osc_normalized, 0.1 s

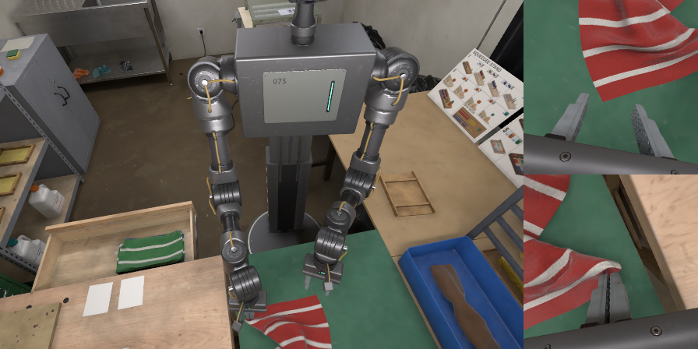R 564 -177 891, 15 -1 -99, -7 -100 0, 2. L 504 39 943, 28 -10 -96, -33 -94 0, 54. Base. Camera 786 -108 1864, -63 -2 -77, 2 100 -4

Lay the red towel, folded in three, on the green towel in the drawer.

[0.005, 0.026, 0.002, 0.000, 0.001, 0.012, 1.00, 0.000, 0.019, 0.000, 0.000, 0.000, 0.011, 0.02, 0.000, 0.000, -0.003]
